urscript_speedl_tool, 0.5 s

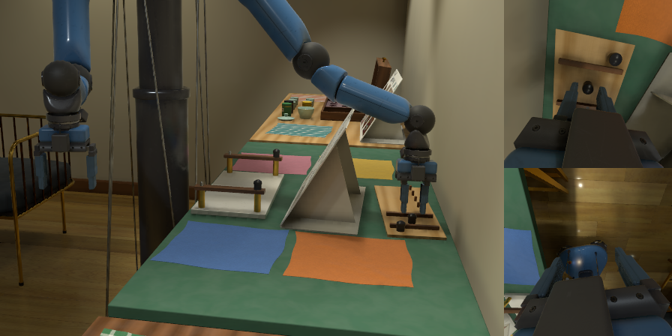R -391 375 1265, 0 100 0, -100 0 -5, 94. L 417 490 1471, -1 99 -11, -99 0 12, 36. Base. Camera 1338, 0 26 97, 100 -2 0

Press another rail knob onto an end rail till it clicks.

speedl(in_tool([0.000, 0.000, 0.000, 0.00, 0.00, 0.00]), a=5) # right
rq_move(0) # right
speedl(in_tool([-0.002, 0.001, 0.024, 0.00, -0.02, 0.00]), a=5) # left
rq_move(157) # left
set_base([0.000, 0.000, 0.000])
